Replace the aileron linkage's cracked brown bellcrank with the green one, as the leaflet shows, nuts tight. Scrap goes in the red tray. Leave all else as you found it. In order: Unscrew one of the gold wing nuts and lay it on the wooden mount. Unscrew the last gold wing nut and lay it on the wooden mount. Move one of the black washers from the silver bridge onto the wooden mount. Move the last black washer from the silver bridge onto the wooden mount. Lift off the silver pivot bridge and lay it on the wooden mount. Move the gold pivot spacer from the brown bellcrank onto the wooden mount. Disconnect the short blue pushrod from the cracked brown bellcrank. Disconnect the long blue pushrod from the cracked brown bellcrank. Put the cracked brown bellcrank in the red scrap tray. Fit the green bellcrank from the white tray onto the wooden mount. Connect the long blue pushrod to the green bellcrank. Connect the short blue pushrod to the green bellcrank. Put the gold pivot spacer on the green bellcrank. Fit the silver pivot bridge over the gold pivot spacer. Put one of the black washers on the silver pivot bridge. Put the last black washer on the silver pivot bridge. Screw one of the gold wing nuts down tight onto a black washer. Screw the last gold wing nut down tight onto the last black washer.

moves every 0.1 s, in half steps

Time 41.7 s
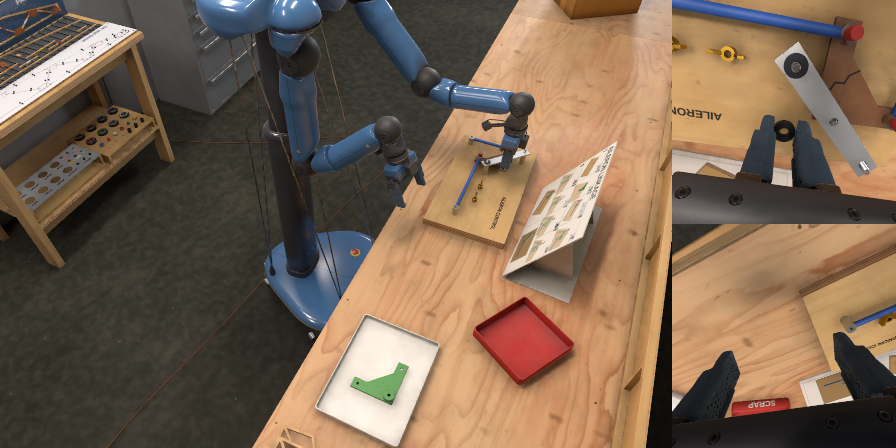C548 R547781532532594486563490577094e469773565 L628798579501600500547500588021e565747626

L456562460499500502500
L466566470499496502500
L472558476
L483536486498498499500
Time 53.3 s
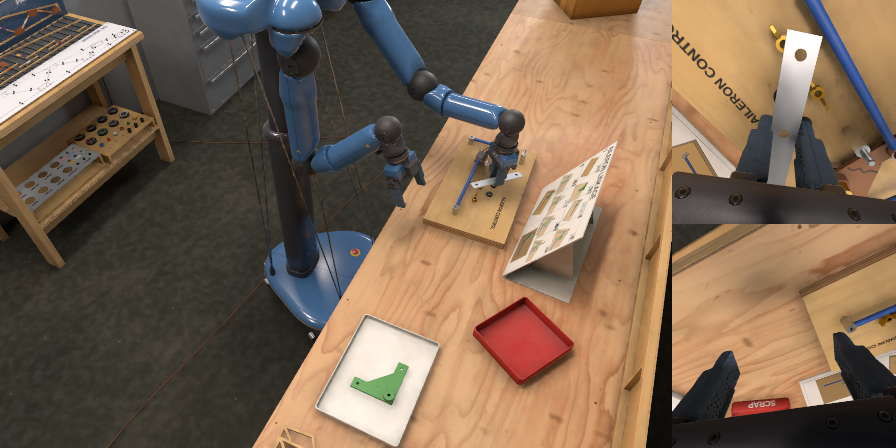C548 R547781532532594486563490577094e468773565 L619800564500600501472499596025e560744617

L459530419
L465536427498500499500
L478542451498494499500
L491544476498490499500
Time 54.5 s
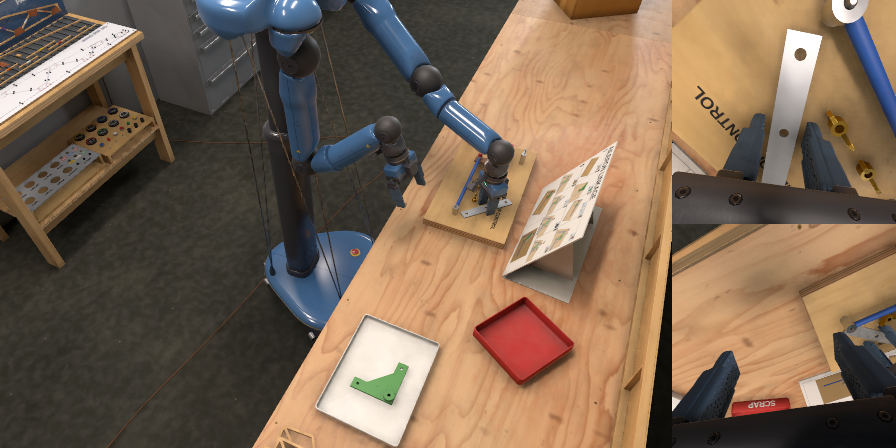C548 R547781532532594486563490577094e468773565 L610813546500600500468500595038e561731605

L500490500
L503478505500502500497
L514470528500516500500
L524468556500530500500
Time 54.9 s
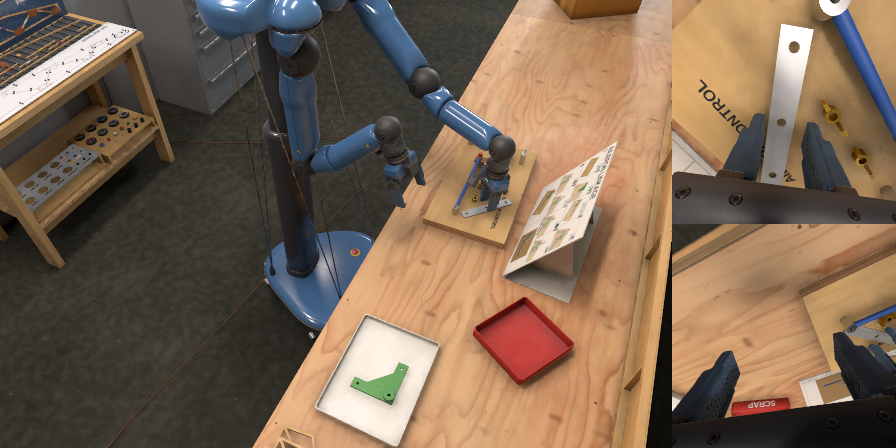C548 R547781531532594486563490577094e469773565 L611809548500600500473500596038e560736608

L533470574500534500500
L538474582500532500500
L538476582500532500500
L539476580502532501500
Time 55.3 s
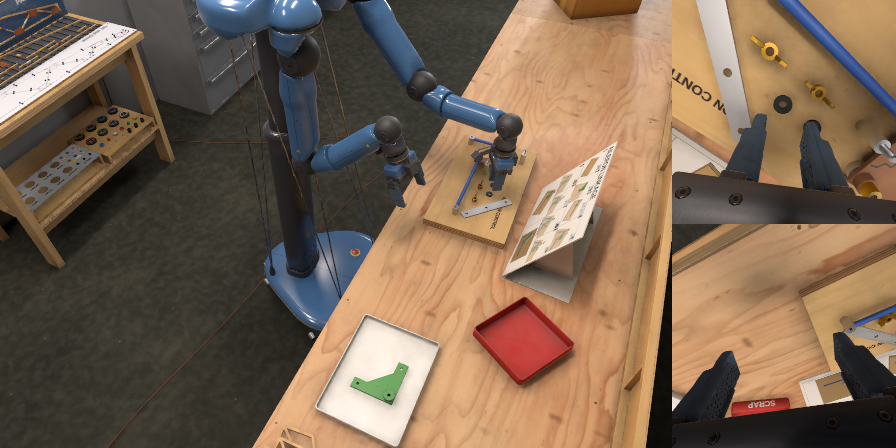C548 R547781532532594486563490577094e469773565 L618803563500600499495501600035e560746620

L539474580502530501500
L539476580500530500500
L537480580500530500500
L536488577502532501500
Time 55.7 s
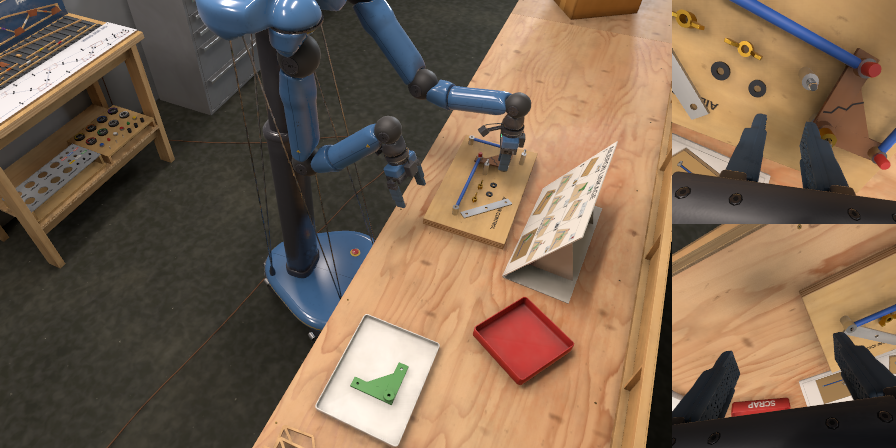C548 R547781532532594486563490577094e469773565 L628797583500600499522501598035e563749629

L529504560502536501500
L520516540500536500500
L510514520501522498500
hold
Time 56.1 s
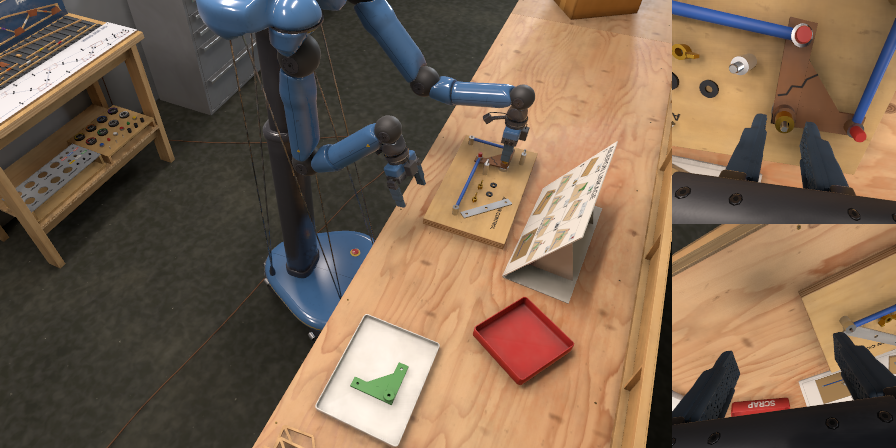C548 R547781532532594486563490577094e468773565 L633799593500600500544500590035e565750633

hold
hold
L497518501
L499536502
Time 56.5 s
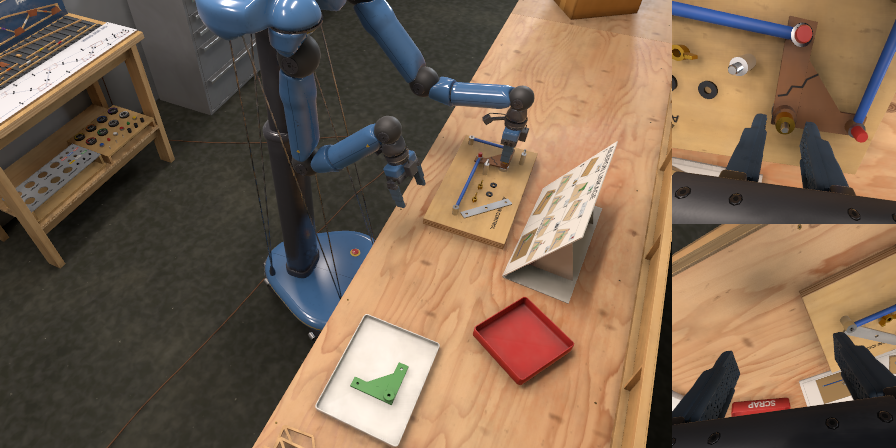C548 R547781532532594486563490577094e468773565 L633801593500600500544500590035e564750633

L500528500
L500510500500500500500
hold
hold
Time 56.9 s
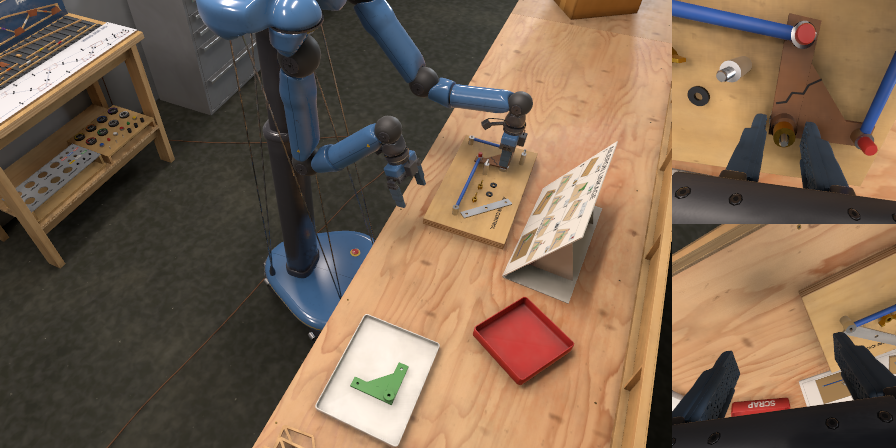C548 R547781532532594486563490577094e469773565 L633805593500600500544500590035e564751633

L500498500500500500465
hold
hold
hold
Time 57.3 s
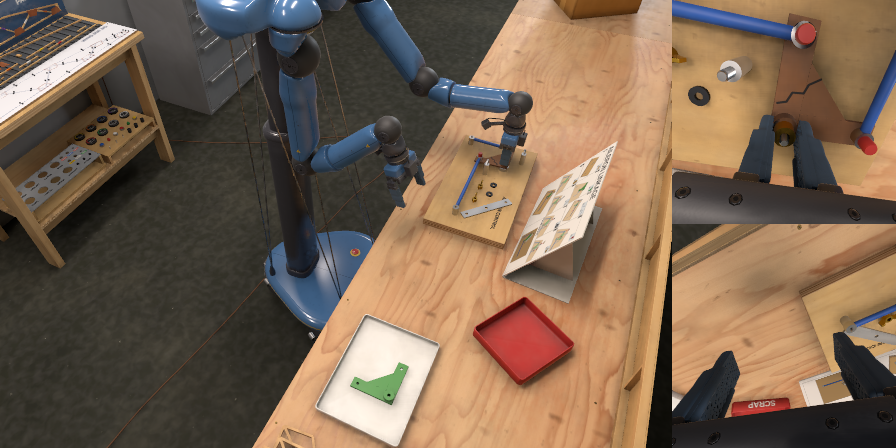C548 R547781532532594486563490577094e468773565 L633805593500600500544500590022e564751633

hold
hold
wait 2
L500476500
L499454496
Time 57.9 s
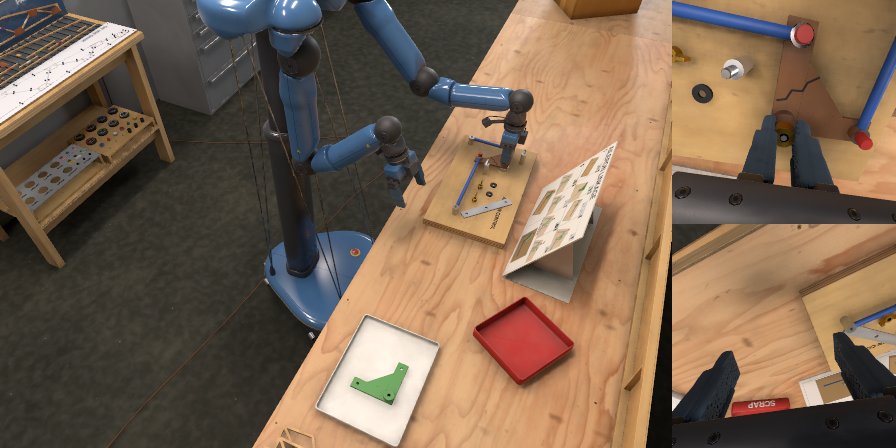C548 R547781532532594486563490577094e469773565 L633801593500600500544500590019e564751633

L497458470500502500500
L497478444500504500500
L498518442
L497552451
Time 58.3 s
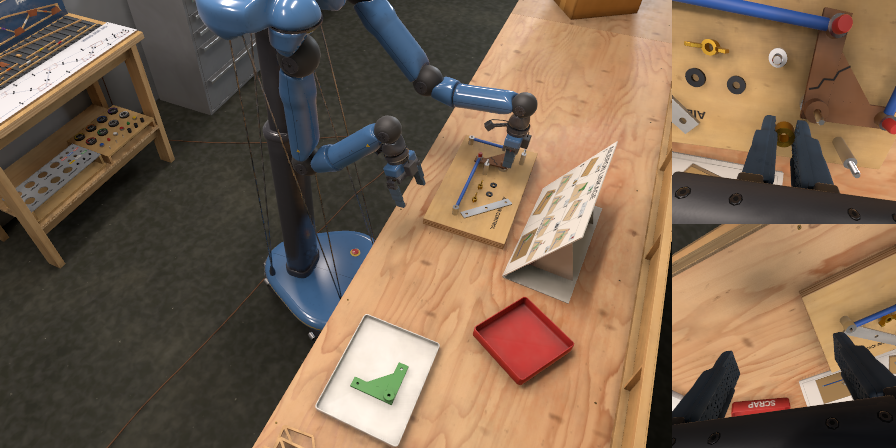C548 R547781532532594486563490577094e468773565 L632801582500600501546499589019e566746627

L498564468
L499558483498496499500
L500538494
L501516498
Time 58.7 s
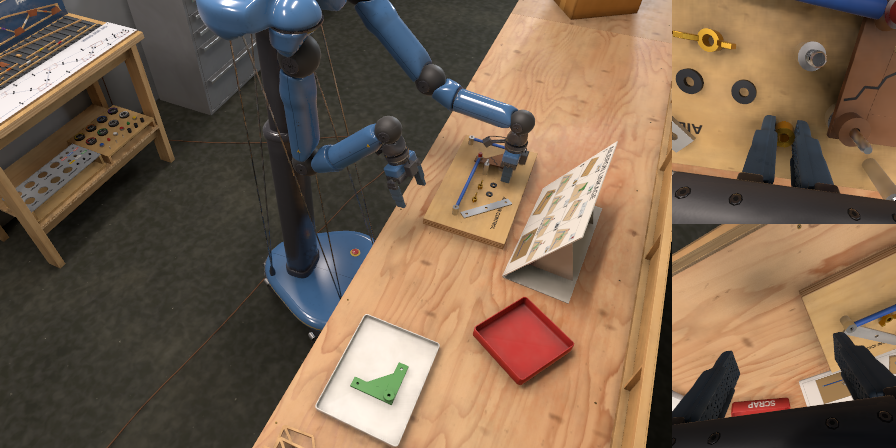C548 R547781532532594486563490577094e468773565 L632812579499600500544500590019e568743624

L500506500
L498504499500500500513
hold
L500500500
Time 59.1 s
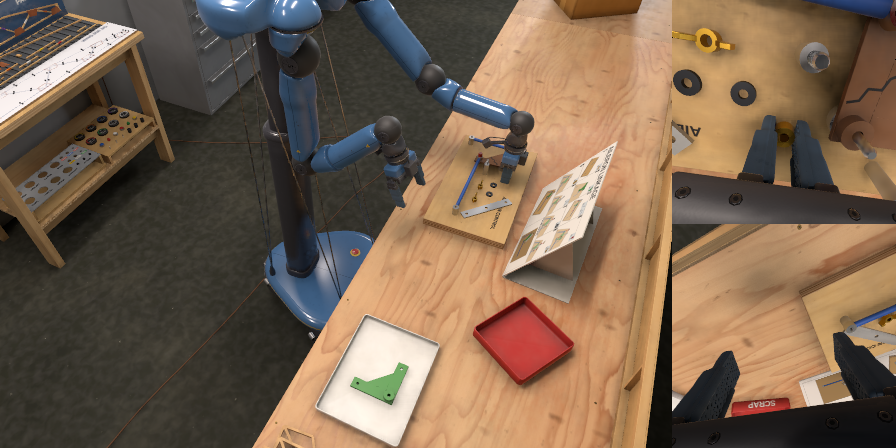C548 R547781532532594486563490577094e468773565 L632812578500600500544500590020e568743624

hold
hold
hold
hold
hold
